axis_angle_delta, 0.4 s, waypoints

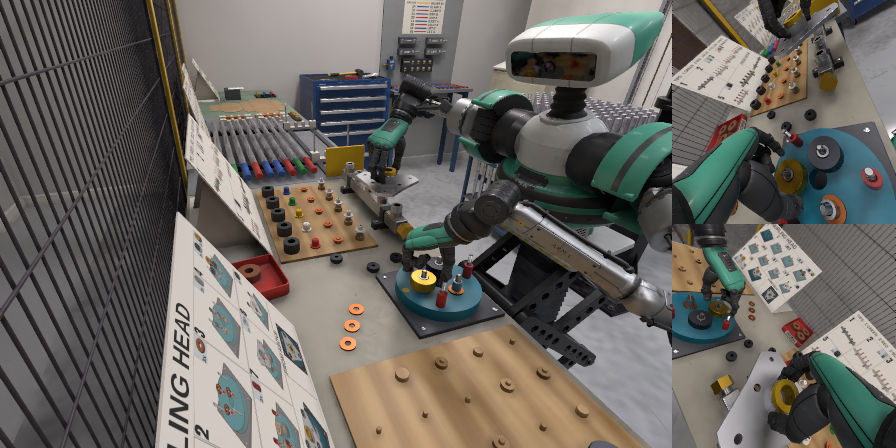R 406 -167 155, 0 1 -100, 90 44 0, 39, tips 15 19 124, 23 73 125, 6 74 125, -10 43 55, -22 42 51. L 454 112 58, 0 0 -100, -50 87 0, 41, tips 15 -8 124, 15 -86 125, 6 -43 74, -10 -41 66, -21 -39 59. Base. Camera 807 591 480, -29 -83 -48, -95 32 1

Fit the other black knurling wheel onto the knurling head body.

right position: 0.0 0.0 0.1; gripper: 2.4; thumb: 0.3 3.3 -1.0; index: -0.1 -1.8 -0.5; middle: 0.0 -1.6 -0.5; ring: 0.0 0.0 0.0; little: 0.0 0.0 0.0
left position: -0.7 4.4 4.5; gripper: 4.3; thumb: 0.0 0.1 0.0; index: 0.0 -0.1 0.0; middle: 0.0 0.0 0.1; ring: 0.0 0.0 -0.1; little: 0.0 0.0 0.0
base: 0.0 0.0 0.0
